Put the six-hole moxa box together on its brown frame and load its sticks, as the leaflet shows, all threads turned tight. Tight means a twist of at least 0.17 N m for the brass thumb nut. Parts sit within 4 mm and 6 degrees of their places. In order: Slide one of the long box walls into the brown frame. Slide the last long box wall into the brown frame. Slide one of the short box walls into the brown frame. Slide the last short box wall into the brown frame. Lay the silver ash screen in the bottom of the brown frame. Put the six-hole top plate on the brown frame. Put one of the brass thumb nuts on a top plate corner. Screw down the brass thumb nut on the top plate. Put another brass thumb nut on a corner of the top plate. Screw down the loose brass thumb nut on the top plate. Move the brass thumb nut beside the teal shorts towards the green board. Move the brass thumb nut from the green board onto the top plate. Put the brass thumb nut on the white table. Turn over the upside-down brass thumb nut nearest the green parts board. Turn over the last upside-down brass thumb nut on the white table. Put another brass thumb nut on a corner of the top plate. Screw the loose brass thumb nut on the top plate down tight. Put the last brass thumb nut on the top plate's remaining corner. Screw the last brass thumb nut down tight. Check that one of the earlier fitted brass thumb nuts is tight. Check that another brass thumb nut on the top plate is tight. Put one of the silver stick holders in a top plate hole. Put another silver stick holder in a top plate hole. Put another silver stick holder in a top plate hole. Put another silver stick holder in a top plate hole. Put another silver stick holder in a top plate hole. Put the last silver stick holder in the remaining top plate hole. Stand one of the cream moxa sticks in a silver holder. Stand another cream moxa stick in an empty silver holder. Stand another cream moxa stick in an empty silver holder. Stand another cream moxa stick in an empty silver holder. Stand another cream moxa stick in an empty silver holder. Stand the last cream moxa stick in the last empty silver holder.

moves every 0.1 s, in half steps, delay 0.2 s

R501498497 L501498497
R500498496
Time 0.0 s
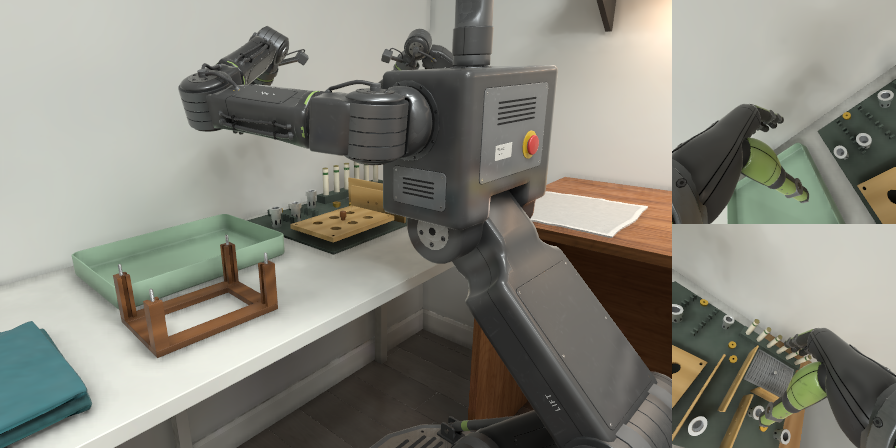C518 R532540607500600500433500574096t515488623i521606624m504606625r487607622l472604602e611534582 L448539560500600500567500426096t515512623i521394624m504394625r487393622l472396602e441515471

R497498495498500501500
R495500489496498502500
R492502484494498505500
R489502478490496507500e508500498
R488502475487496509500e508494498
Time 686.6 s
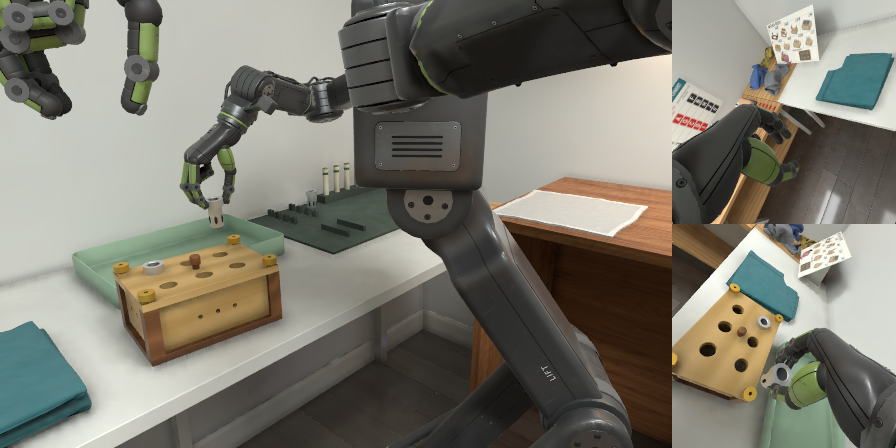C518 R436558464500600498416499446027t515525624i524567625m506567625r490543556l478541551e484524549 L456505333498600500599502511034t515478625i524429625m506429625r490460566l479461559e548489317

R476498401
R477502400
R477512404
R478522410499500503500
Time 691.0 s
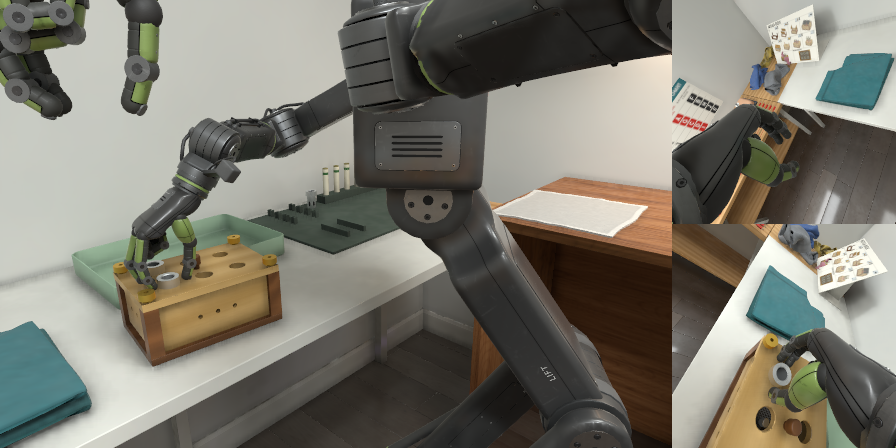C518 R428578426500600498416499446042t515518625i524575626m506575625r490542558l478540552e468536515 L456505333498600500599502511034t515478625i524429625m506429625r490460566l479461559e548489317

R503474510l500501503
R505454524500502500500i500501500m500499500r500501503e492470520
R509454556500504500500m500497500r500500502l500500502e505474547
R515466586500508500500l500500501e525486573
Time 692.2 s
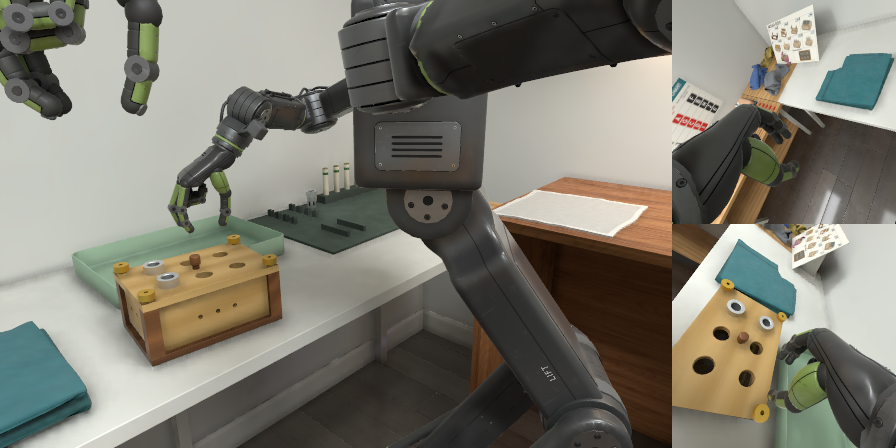C518 R435568466499600498410498457046t515517625i524577625m507578625r490540566l479539559e487529549 L456505333498600500599502511034t515478625i524429625m506429625r490460566l479461559e548489317

R522506605502510499500
R524506604500510500500e591464549
R523506602500508500500e590458543
R524508604500508500500
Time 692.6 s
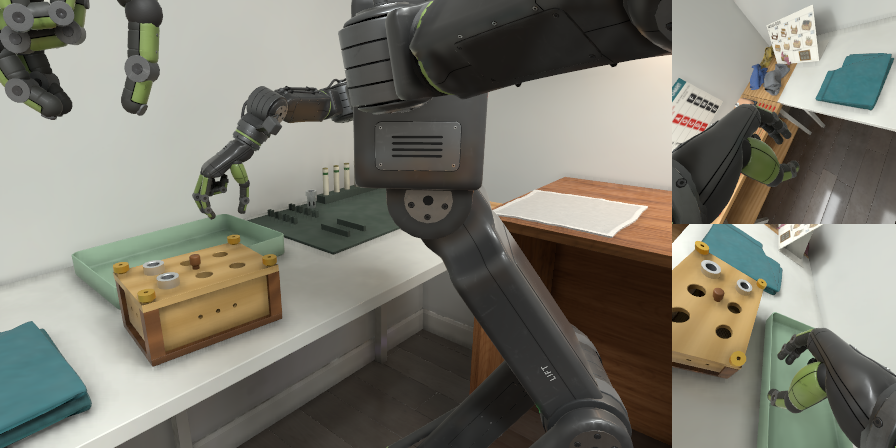C518 R440569489499600498407499463046t515517625i524577625m507578625r490540566l479539559e506524563 L456505333498600500599502511034t515478625i524429625m506429625r490460566l479461559e548489317

R524510604499510498500
R523510602500510500500
R523510602502510499500
R526510603502510499500
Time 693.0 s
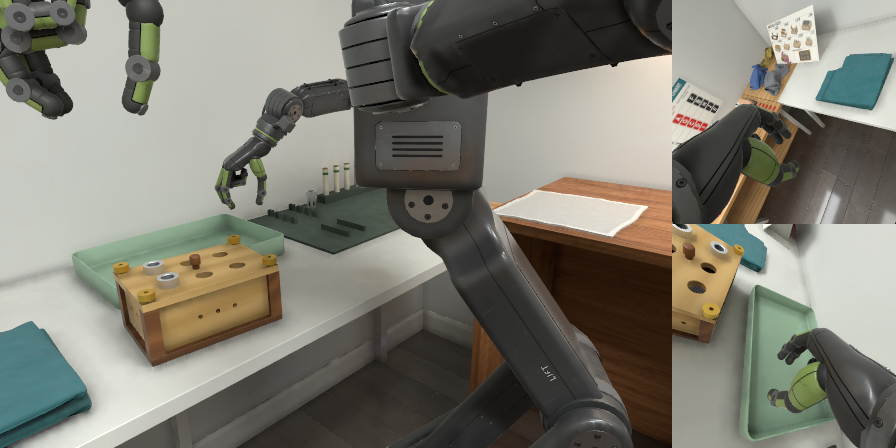C518 R445571512499600498405498470046t515517625i524577625m507578625r490540566l479539559e526515571 L457505333498600500599502511034t515478625i524429625m506429625r490460566l479461559e548489317

R526510603500510500500
R525512601500508500500
R525514601500508500500
R527514600499510498500
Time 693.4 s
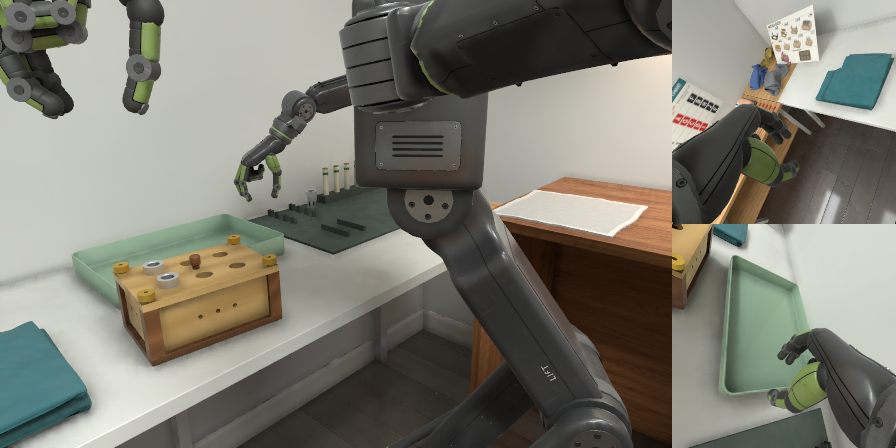C518 R450573535498600499403498477046t515517625i524577625m507578625r490540566l479539559e541508572 L457505333498600500599502511034t515478625i524429625m506429625r490460566l479461559e548489317

R529512599499510498500
R528512602502510499500
R529514599502510499500
R530516601500510500500
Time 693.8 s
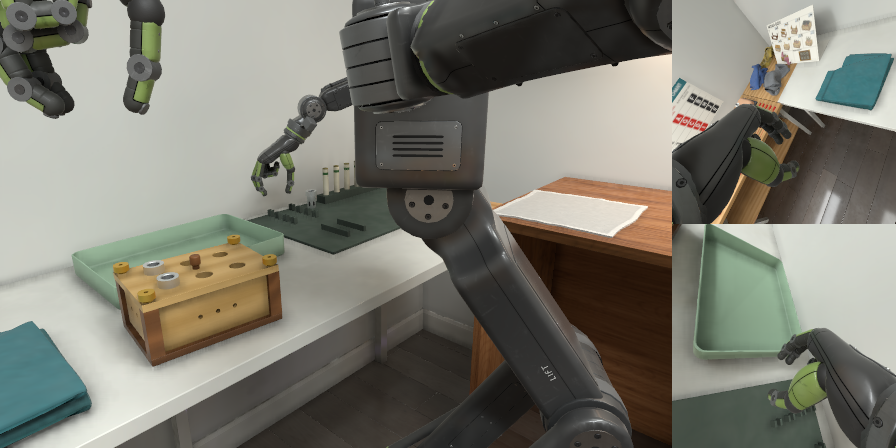C518 R456576557498600499401498484046t515517625i524577625m507578625r490540566l479539559e550502572 L457505333498600500599502511034t515478625i524429625m506429625r490460566l479461559e548489317

R530516601500510500500
R529516599502508499500
R531516599502508499500
R531516596500510500500
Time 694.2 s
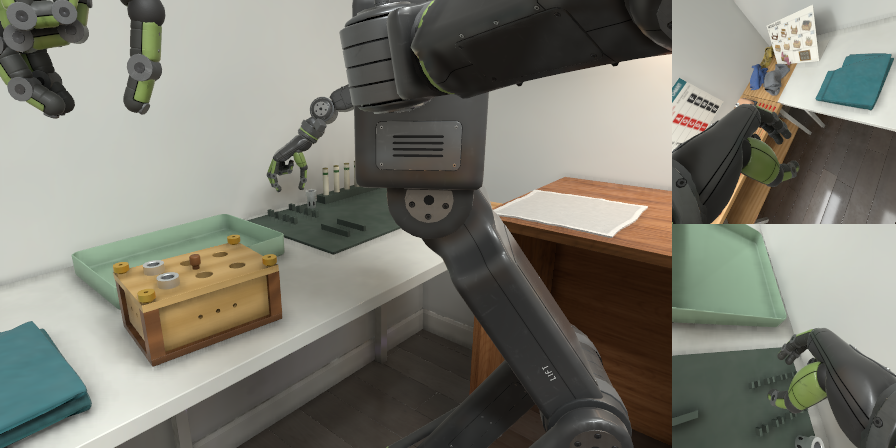C518 R463579580498600499400498492046t515517625i524577625m507578625r490540566l479539559e554500571 L457505333498600500599502511034t515478625i524429625m506429625r490460566l479461559e548489317

R530516597500510500500
R531518594502508499500
R526518576502508499500
R518514556
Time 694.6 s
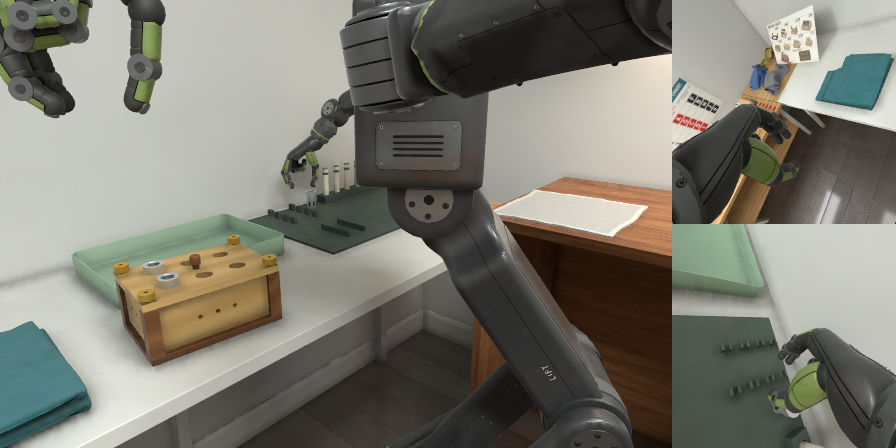C518 R470583602499600500400499500046t515517625i524577625m507578625r490540566l479539559e552502571 L457504333498600500599502511034t515478625i524429625m506429625r490460566l479461559e548489317

R507506528
R501500506503502501500
hold
hold
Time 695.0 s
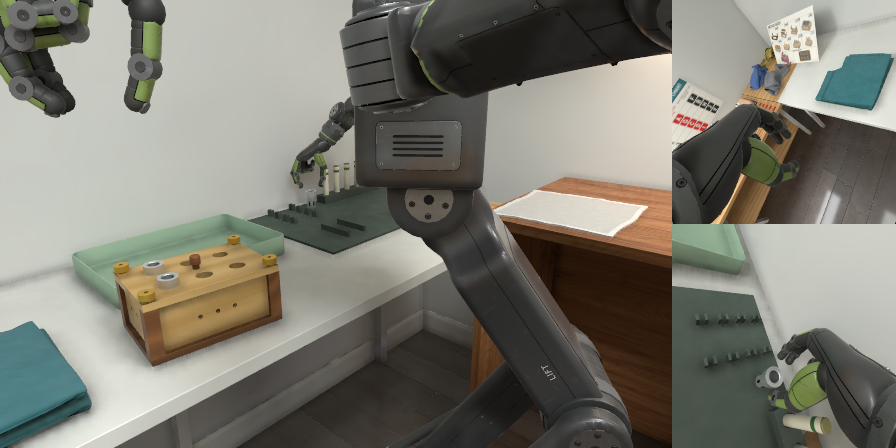C518 R474587615499600500400499503046t515517625i524577625m507578625r490540566l479539559e548505572 L457504333498600500599502511034t515478625i524429625m506429625r490460566l479461559e548489317

hold
hold
R497498499
R496498497
hold
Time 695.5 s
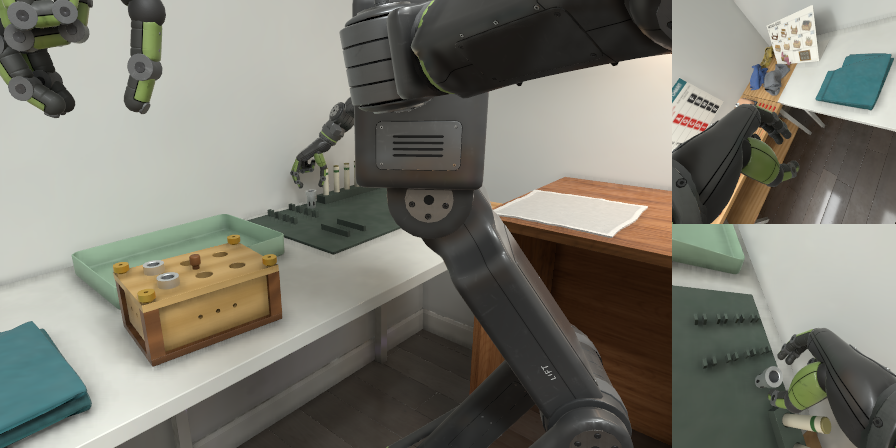C518 R474587615499600501400499504046t515517625i524577625m507578625r490540566l479539559e548505572 L457504333498600500599502511034t515478625i524429625m506429625r490460566l479461559e548489317

hold
hold
R498510501
R498520501
R497528499
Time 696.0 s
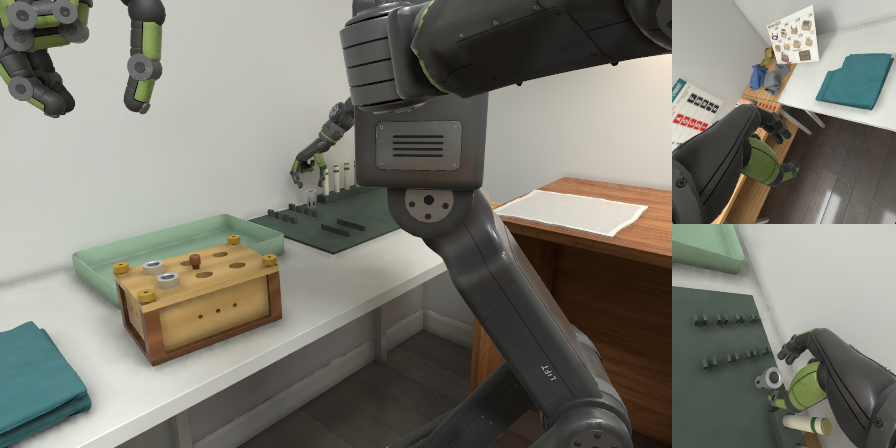C518 R474587615499600501400499504046t515517625i524577625m507578625r490540566l479539559e548505572 L457504333498600500599502511034t515478625i524429625m506429625r490460566l479461559e548489317

R500526500
R499516498
hold
hold
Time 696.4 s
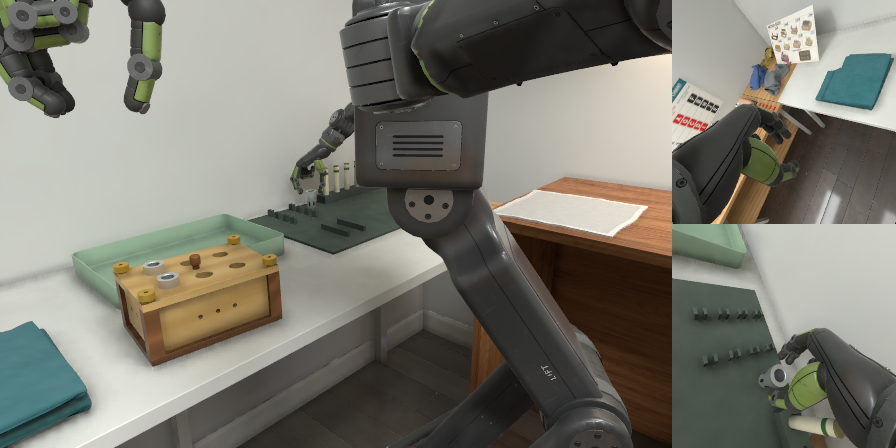C518 R474592615499600501400499504046t515517625i524577625m507578625r490540566l479539559e546507572 L457504333498600500599502511034t515478625i524429625m506429625r490460566l479461559e548489317

Rt500505500i500495500m500495500
hold
Rt500505500i500495500m500495500
Rt500505500i500495500m500495500
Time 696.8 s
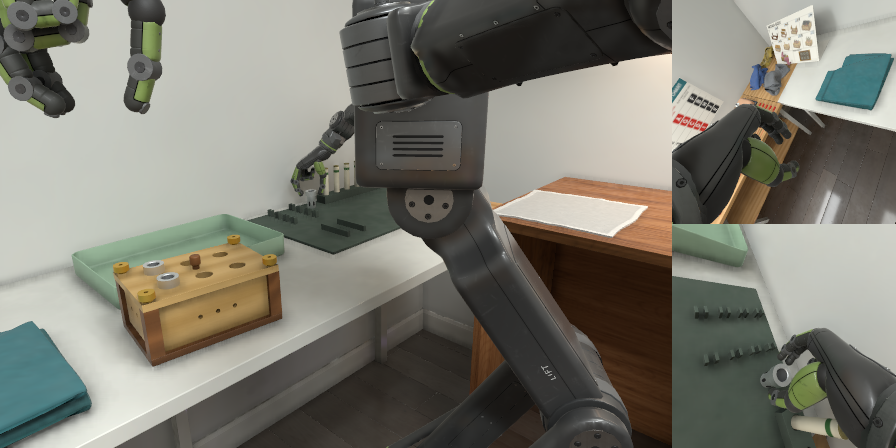C518 R474593615499600501400499504041t515519625i524574625m507575625r490540566l479539559e546508572 L457504333498600500599502511034t515478625i524429625m506429625r490460566l479461559e548489317

Rt500504500i500495500m500495500
Rt500505500i500495500m500495500
Rt500501500i500495500m500495500
Rt500502500i500499500m500499500
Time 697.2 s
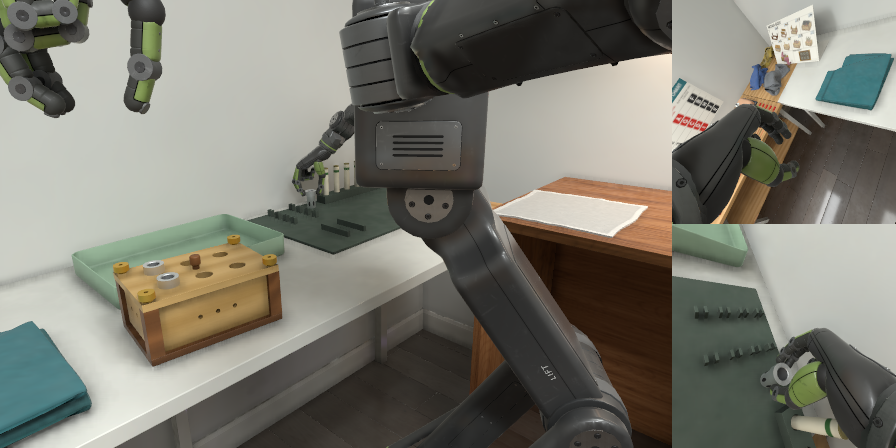C518 R474593615499600501400499504030t515524625i524568625m507569625r490540566l479539559e546508572 L457504333498600500599502511034t515478625i524429625m506429625r490460566l479461559e548489317

Rt501508498i499498499m500498499r500500499l500500499
Rt501514497i499497499m500496498r500500497l500500497
Rt501515496i499494498m499494497
Rt501513497r500500497l501500497
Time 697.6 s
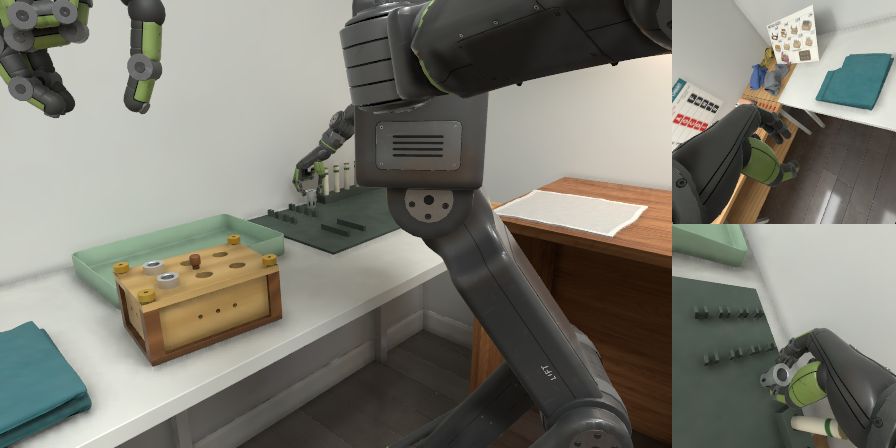C518 R474593615499600501400499504028t515525625i524567625m507568626r490540565l479539559e546508572 L457504333498600500599502511034t515478625i524429625m506429625r490460566l479461559e548489317

Rt501513497i499492498m500492498r500500497l501501498
Rm500493498r500500497l501501498
Rr500500497l500500498
R497496499
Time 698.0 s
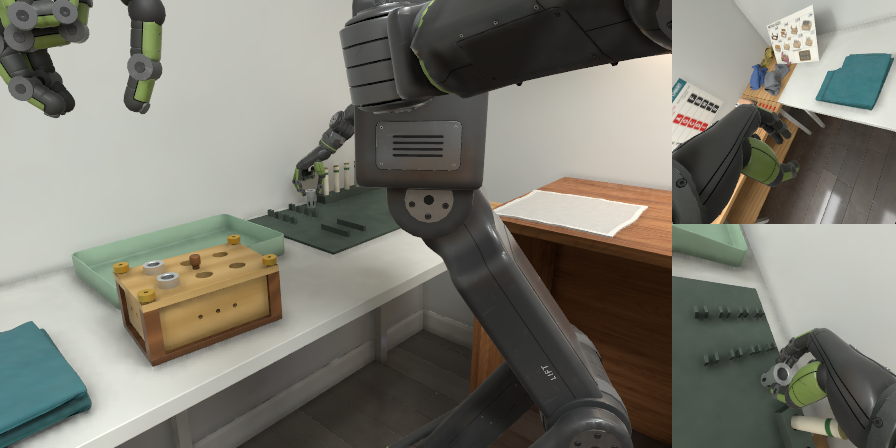C518 R474593615499600501400499504027t515526624i524567625m506568625r490540561l479540555e546508572 L457504333498600500599502511034t515478625i524429625m506429625r490460566l479461559e548489317

R497478499r500501497l500500498
R496458493
R483456466498500501500
R466462436r499501499l500501499
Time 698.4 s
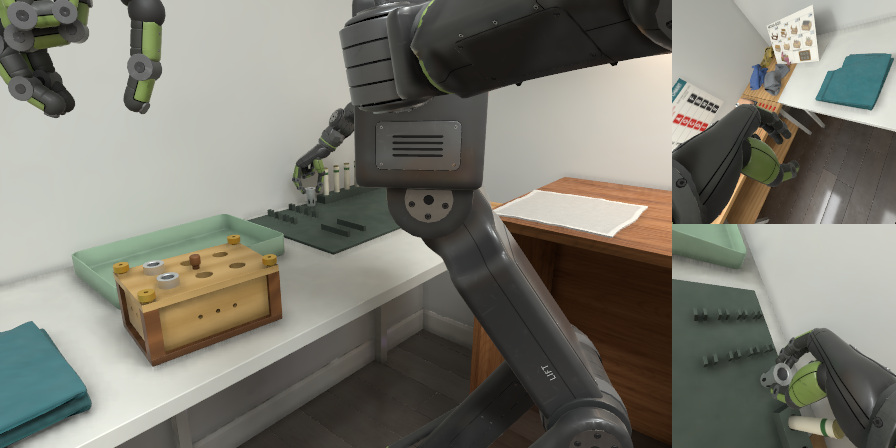C518 R474590615499600501400499504027t515526624i524567625m506568625r490540558l479540553e546507572 L457504333498600500599502511034t515478625i524429625m506429625r490460566l479461559e548489317

R458470418500502500500
R454472411
R457474408r500501499l500501499
R459478407499502498500
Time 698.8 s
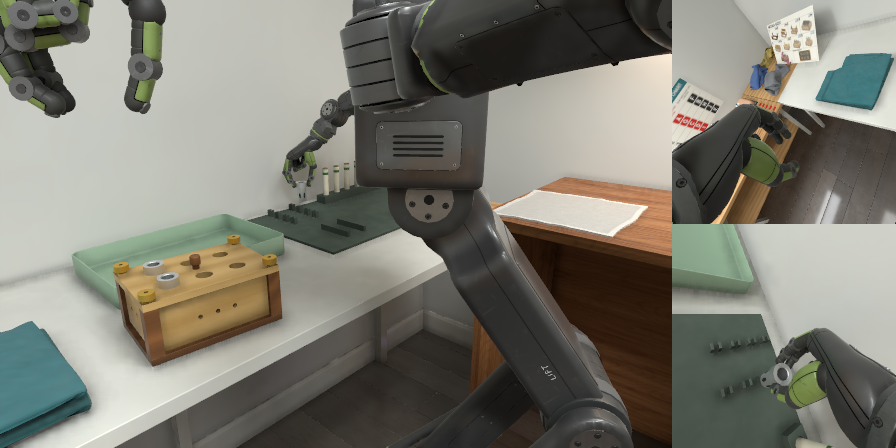C518 R467582600498600501400498505027t515526624i524567625m506568625r490541557l478541552e551502571 L457504333498600500599502511034t515478625i524429625m506429625r490460566l479461559e548489317

R459480407
R460480406498502501500
R462480405
R464482404500502500500
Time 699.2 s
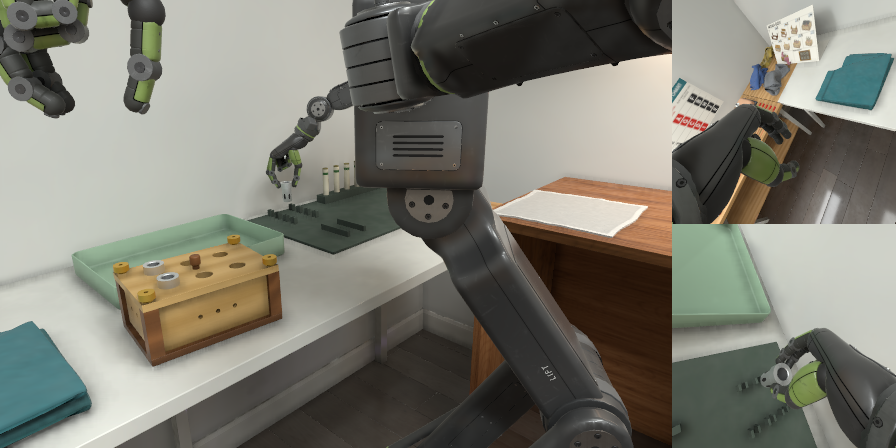C518 R457577577498600500400498505027t515526624i524567625m506568625r490542556l478542551e552501571 L457505333498600500599502511034t515478625i524429625m506429625r490460566l479461559e548489317

R464482404500504500500
R467482405
R469484404e456520506
R468484402500502500500
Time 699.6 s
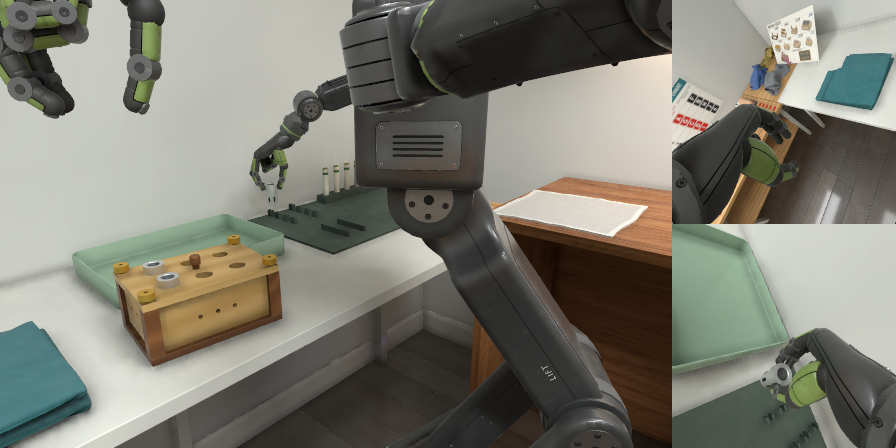C518 R451573558498600499400498507027t515526624i524567625m506568625r490542556l478542551e548504572 L457505333498600500599502511034t515478625i524429625m506429625r490460566l479461559e548489317

R469484404
R472488402499502498500
R474486401
R474486401500502500500e421530490
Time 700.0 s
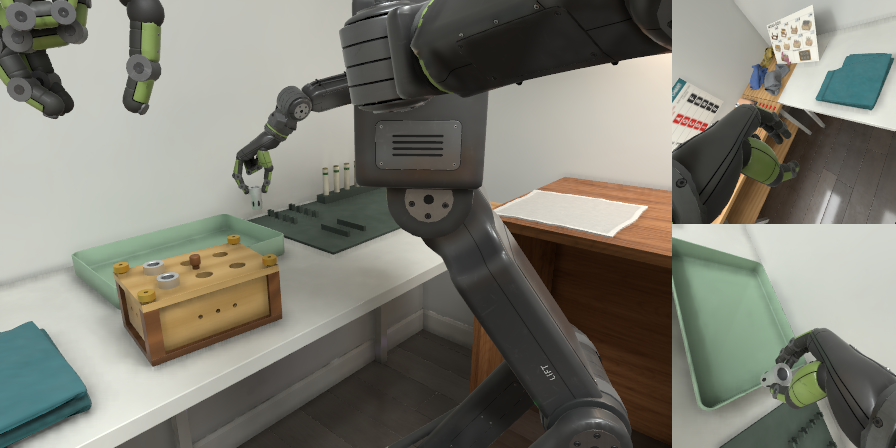C518 R444570536498600499400498508027t515526624i524567625m506568625r490542556l478542551e537509572 L457505333498600500599502511034t515478625i524429625m506429625r490460566l479461559e548489317

R476488401
R477488402500502500500
R478488401
R480488401
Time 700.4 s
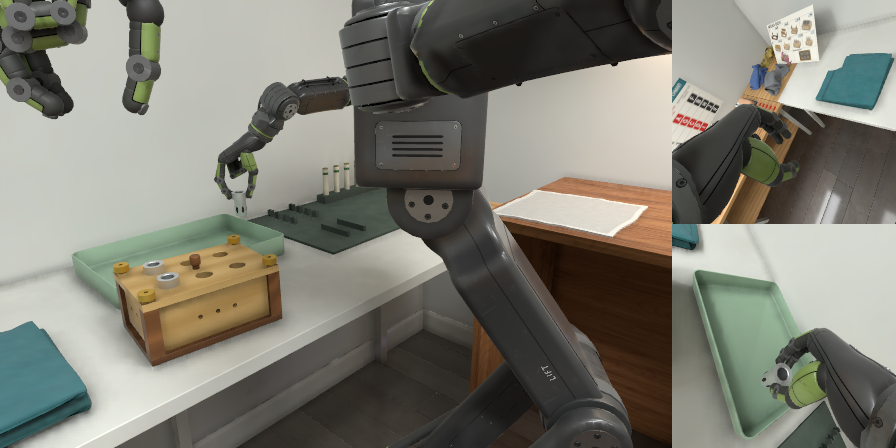C518 R439568514499600499400499509027t515526624i524567625m506568625r490542556l478542551e520516570 L457505333498600500599502511034t515478625i524429625m506429625r490460566l479461559e548489317

R482490400500502500500e403524447
R483490401e406520439
R482490400e408518431
R484492399500502500500
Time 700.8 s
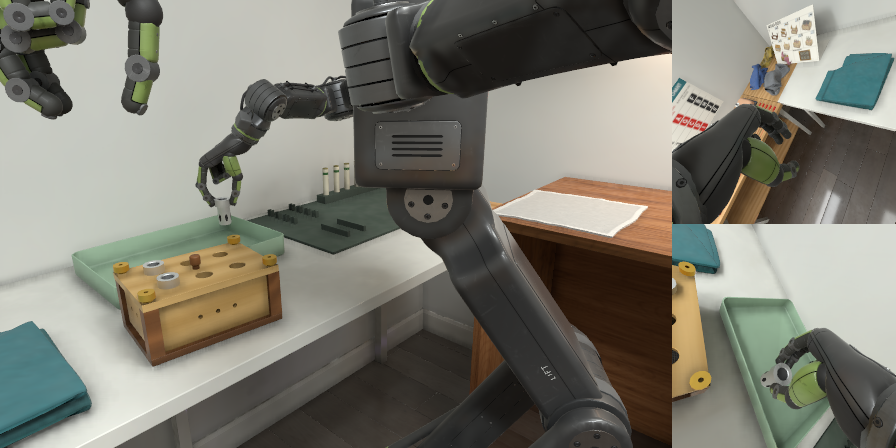C518 R435565492499600499401499511027t515526624i524567625m506568625r490542556l478542551e499523560 L456505333498600500599502511034t515478625i524429625m506429625r490460566l479461559e548489317

R486494402
R487494402
R489498401498500501500t500513497i499493499r500501499e438508410
R489502405498502501500
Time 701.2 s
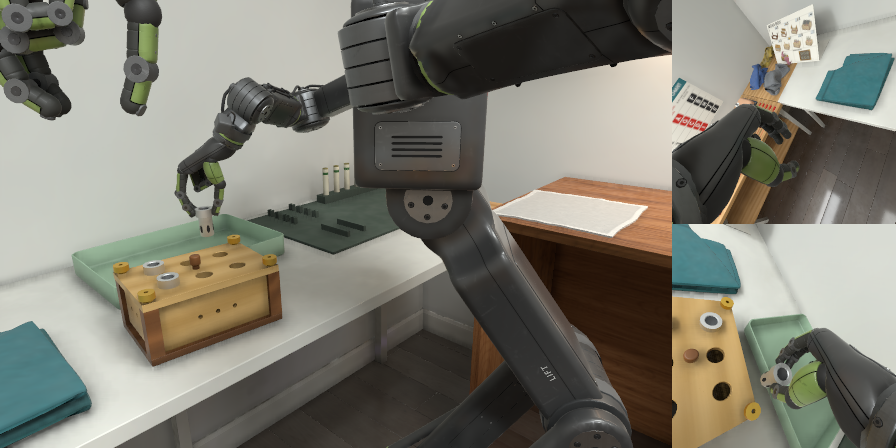C518 R431564469499600499401499512027t515526624i524567625m506568625r490542556l478542551e480528543 L456505333498600500599502511034t515478625i524429625m506429625r490460566l479461559e548489317

R492506424
R497512448
R499508476
R500502496
